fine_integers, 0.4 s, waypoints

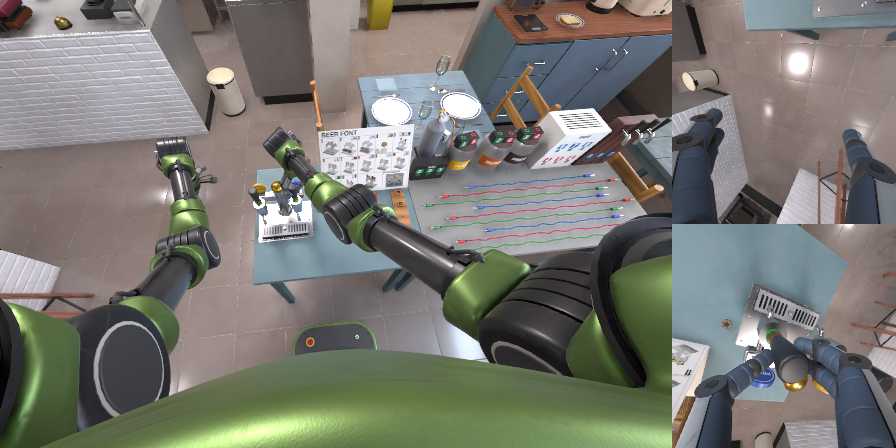R 647 98 1042, -12 25 -96, -46 84 28, 20, tips 0 -19 145, 12 19 146, -12 19 146. L 689 443 1044, 45 16 -88, -89 4 -45, 126, tips 0 75 145, 12 -74 147, -12 -74 147. Base. Head -6 63. Camera 100 -4 1816, 45 -5 -89, -10 -99 0
64727,9844,104245,7477,-29619,-4239,2048,0,-1874,14477,1152,1913,14640,-1151,1855,14638,68874,44271,104399,-18924,18928,-2875,12610,0,7518,14543,1152,-7409,14653,-1151,-7409,14653,0,0,0,-1012,10998

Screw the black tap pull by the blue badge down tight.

64498,9842,104291,-9026,-30727,-4458,586,0,-223,13819,1152,628,14159,-1152,576,14208,68849,44291,104402,-18919,18921,-2880,12610,0,7519,14542,1152,-7410,14652,-1151,-7410,14652,-4,6,1,-1039,10998
